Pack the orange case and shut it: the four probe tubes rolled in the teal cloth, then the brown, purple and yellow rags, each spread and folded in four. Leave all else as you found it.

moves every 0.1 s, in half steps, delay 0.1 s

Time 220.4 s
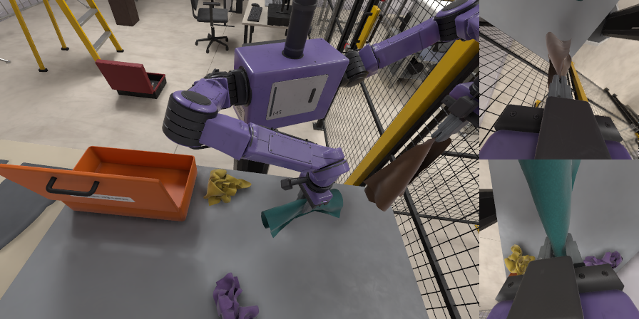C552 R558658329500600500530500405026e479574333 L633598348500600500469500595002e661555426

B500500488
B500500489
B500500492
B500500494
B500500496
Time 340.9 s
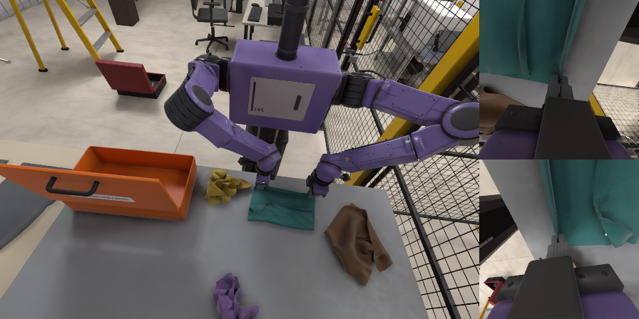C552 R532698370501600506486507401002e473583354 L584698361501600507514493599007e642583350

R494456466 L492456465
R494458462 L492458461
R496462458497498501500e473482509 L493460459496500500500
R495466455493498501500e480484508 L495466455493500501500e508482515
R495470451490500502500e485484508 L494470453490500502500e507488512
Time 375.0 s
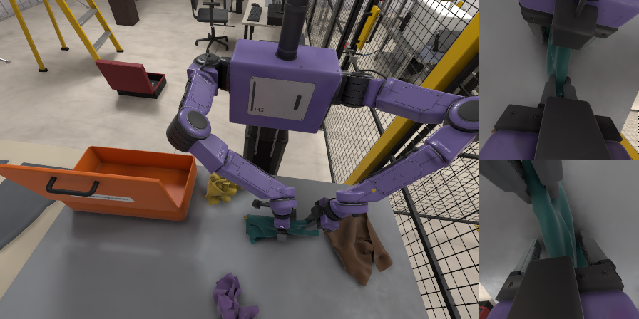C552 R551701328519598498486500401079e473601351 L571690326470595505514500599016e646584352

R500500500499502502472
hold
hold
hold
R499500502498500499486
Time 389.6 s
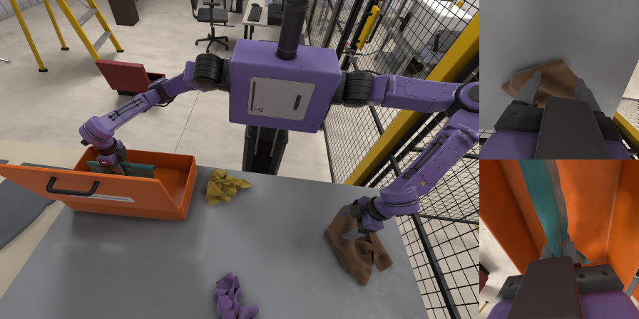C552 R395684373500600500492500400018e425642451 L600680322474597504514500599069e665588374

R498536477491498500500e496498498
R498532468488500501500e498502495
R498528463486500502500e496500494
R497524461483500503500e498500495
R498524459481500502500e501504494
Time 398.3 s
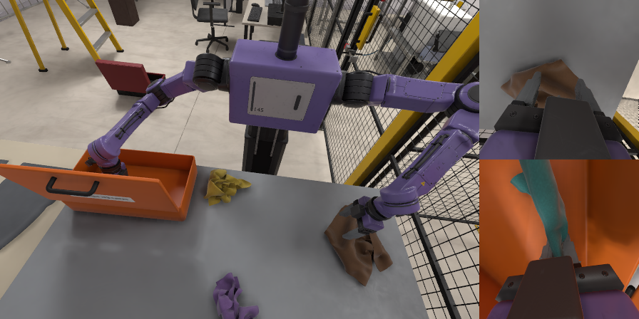C552 R393698355498597474492474404018e424642448 L600680322474597504514500599069e665588374

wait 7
R500496500
R499494497498500504500
R497492496498500508500
R498488495497500512500
R495486491494500517500
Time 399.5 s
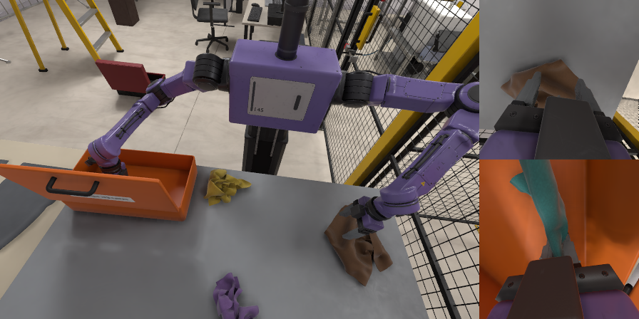C552 R393697355495596474493473404018e424642449 L600680322474597504514500599069e665588374

R494484486492498521500
R492490485493498519500e509510504
R494494486493498514500
R494500490494500508500
R496500494495500506500
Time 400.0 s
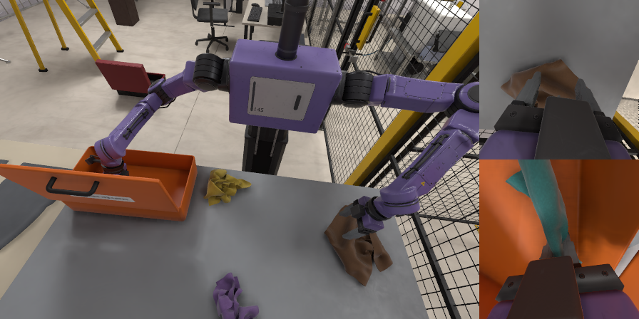C552 R391695352484594469498468405018e425643449 L600680322474597504514500599069e665588374

hold
R500498500
hold
hold
hold
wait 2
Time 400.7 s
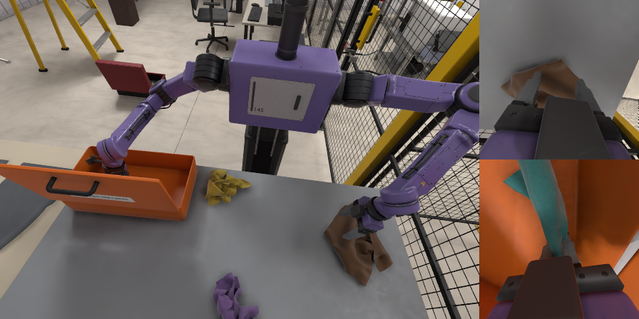C552 R391696351481593467498466406018e426644450 L600680322474597504514500599069e665588374

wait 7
R498498499
R494498499
R488498501
R488498503
R486498502
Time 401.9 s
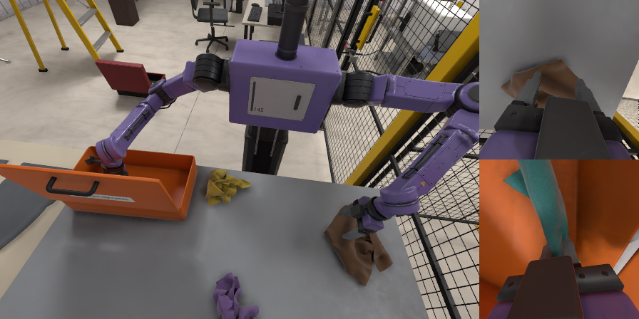C552 R390696351481593467498466406018e425644449 L600680322474597504514500599069e665588374

R486498502
R486498502
R486498502e500504496
R486498502
R486498502
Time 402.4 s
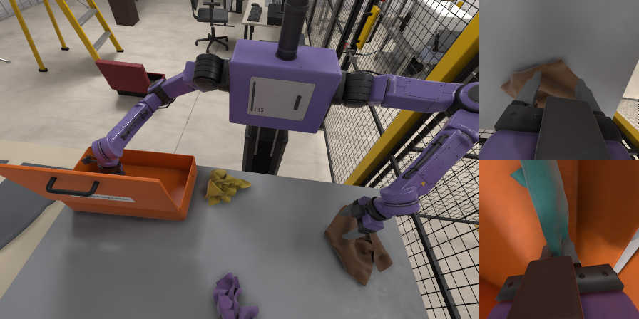C552 R386695352481593467498466406018e425644449 L600680322474597504514500599069e665588374

R486498502
R486498502
R486498502
R484498501
R484498501
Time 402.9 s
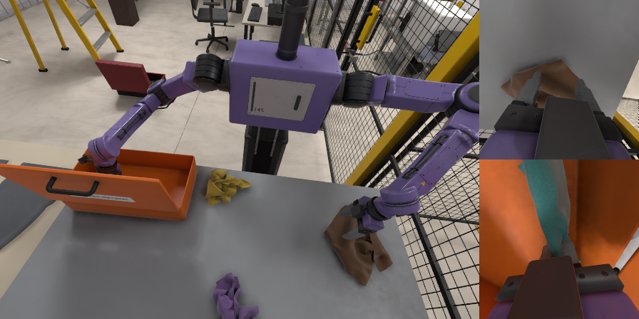C552 R384695352481593467498466406018e424643448 L600680322474597504514500599069e665588374

R485498499
R485498499e501502494
R484498501e501504494
R488500501
R491500500
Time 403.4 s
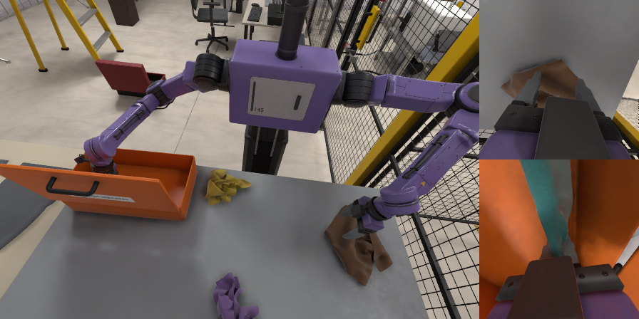C552 R380695352481593467498466406018e424643447 L600680322474597504514500599069e665588374

hold
hold
hold
hold
R500498500
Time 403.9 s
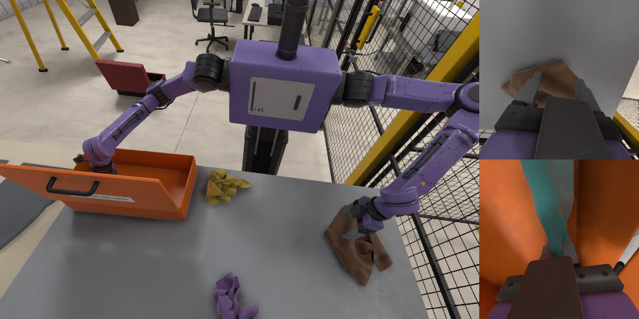C552 R380695352481593467498466406018e424643447 L600680322474597504514500599069e665588374

hold
hold
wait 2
R500500500501500498500
R500502500501500494500
R499504502503500488500
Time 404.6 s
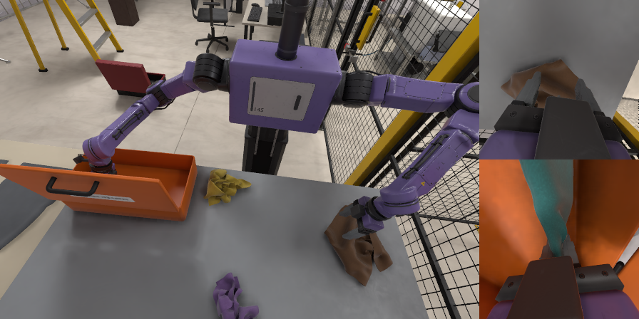C552 R380695352481593467498466406018e424643447 L600680322474597504514500599069e665588374

R501508503503498484500
R501510503502498481500
R501508503502498481500e484482488
R501506503503500484500e481478489
R499504502503500488510
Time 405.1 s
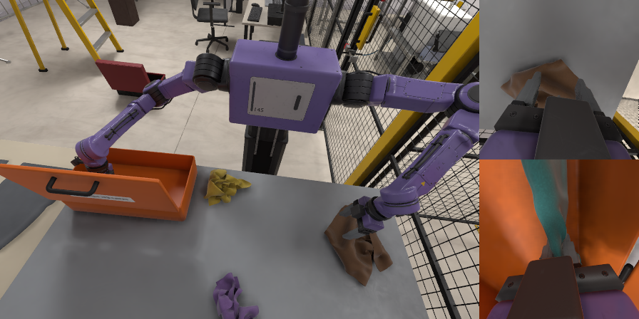C552 R380697353492595469495469405018e421641445 L600680322474597504514500599069e665588374

R499504502501500494505e491486496
R499502502
R501500503
R501500503501500498508
R501500503503500499500
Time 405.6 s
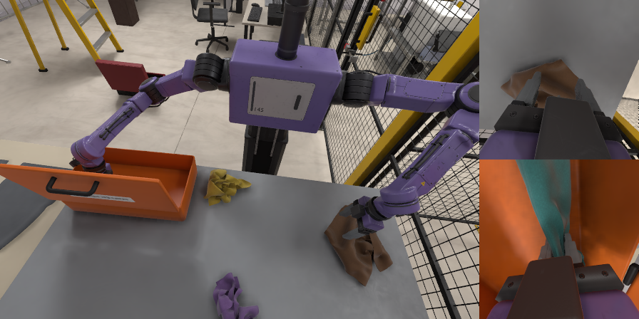C552 R380698353497595470493470405025e419638444 L600680322474597504514500599069e665588374

R500500504504500500508
R502498505504500500500
R501496507504500500512
R501494507507500499500
R500494509509500500500
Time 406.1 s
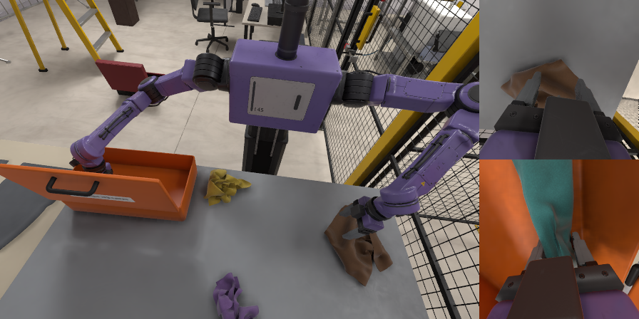C552 R380698354498596473493473404051e418636444 L600680322474597504514500599069e665588374

R501496507507500499500
hold
hold
hold
hold
R499496502
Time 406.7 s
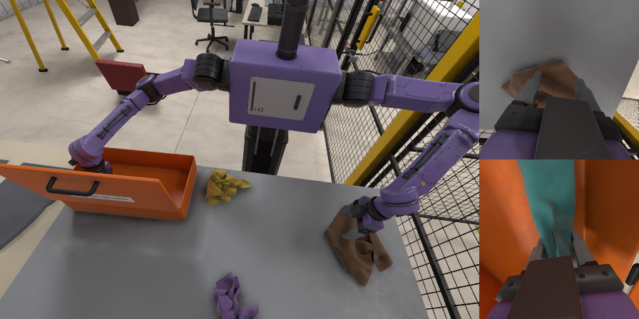C552 R380697355498597477493477403051e417635443 L600680322474597504514500599069e665588374

R501490503503500499500
R502482505504500500500
R503472508506500501504e494490499
R504462511507500499500e494486504
R505452513510500498500e492482503
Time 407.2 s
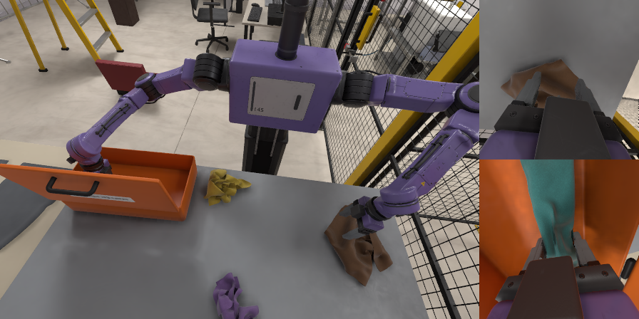C552 R380693356498598480493480402055e417633443 L600680322474597504514500599069e665588374

R508450515512500499500
R510448516512500499500
R512448517512502499500
R512448517510500498500
R513448520510500498500
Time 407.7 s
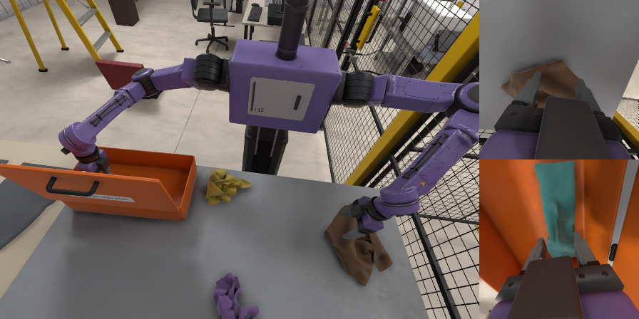C552 R382681360499599488492488401055e414628445 L600680322474597504514500599069e665588374

R515450520510500498500
R514456518509500500500
R512464512507500499500e497492501
R507476508
R505484504504500500500
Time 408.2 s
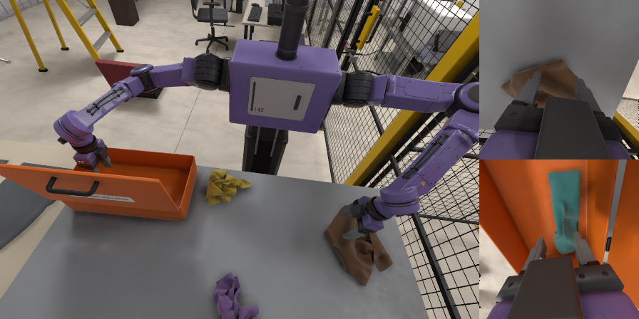C552 R385672364499600494492493401055e414625446 L600680322474597504514500599069e665588374

R503492504503500499500
hold
hold
hold
hold
hold
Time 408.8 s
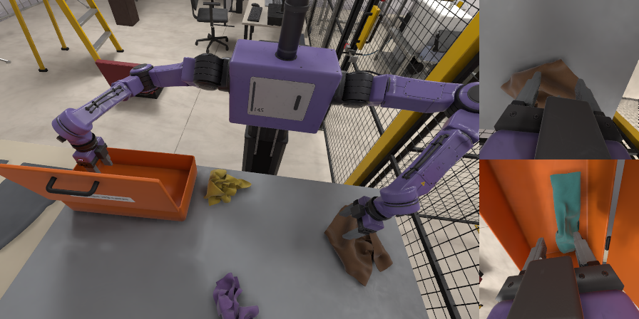C552 R386670364500600495492495400055e414625446 L600680322474597504514500599069e665588374

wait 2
R508496502
R519492502502502501497
R540482504
R562474506504504500497
R588462507505506498500
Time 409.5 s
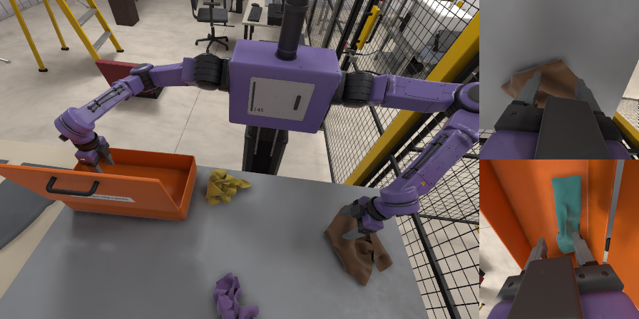C552 R390668365499600495491495401049e414624447 L600680322474597504514500599069e665588374

R607456508505508498497
R621456503505510498500e496480505
R627464499505514498500e492476494
R630474494505520498500e486468484
R630484488503524499500e482462469
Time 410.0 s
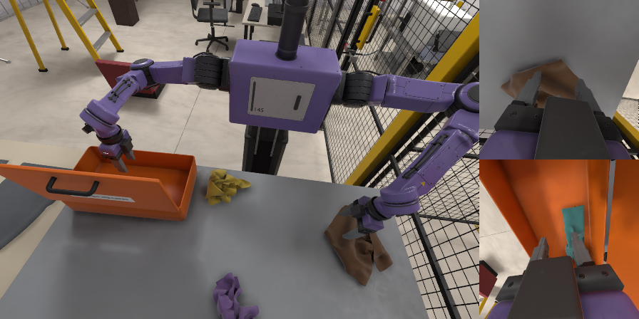C552 R415660365499600499483499402046e413619448 L600680322474597504514500599069e665588374

R632492484503528499500e478462454
R634498481501530498497
R632500480501530498500
R633500478499530497500
R632500480499532497500
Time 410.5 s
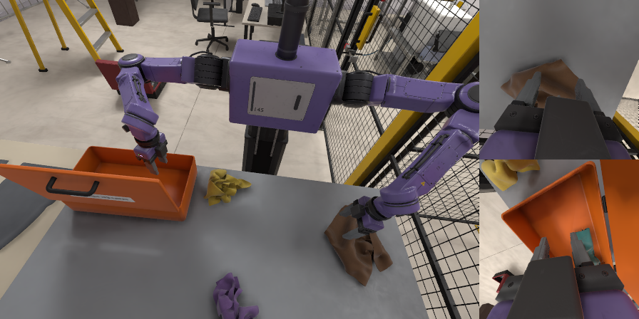C552 R441658362499600500464500407043e409611438 L600680322474597504514500599069e665588374

R632500480499532497500
R632500480499532497500
R633500478499532497500
R633500478499532497500e546420355
R630500479499530497500e561428361
